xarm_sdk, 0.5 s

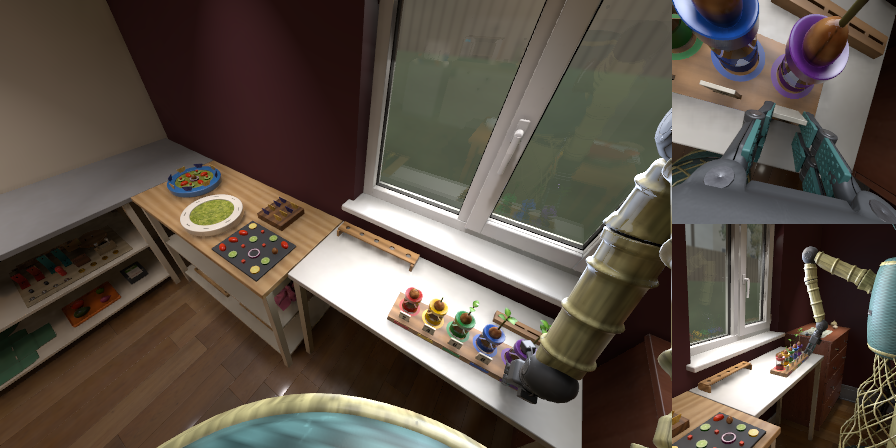R 484 -412 872, 32 -22 -92, -33 -94 11, 35. Base. Camera 132 19 1668, 73 17 -67, 23 -97 0
arm.set_servo_cartesian([483.7, -411.8, 871.9, 173.5, -21.7, -17.1])
arm.set_gripper_position(263)
base.move(0.0, 0.0, 0.0)

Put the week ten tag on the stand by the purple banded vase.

arm.set_servo_cartesian([480.7, -410.2, 865.5, 173.5, -21.6, -17.1])
arm.set_gripper_position(196)
base.move(0.1, 0.0, 0.0)
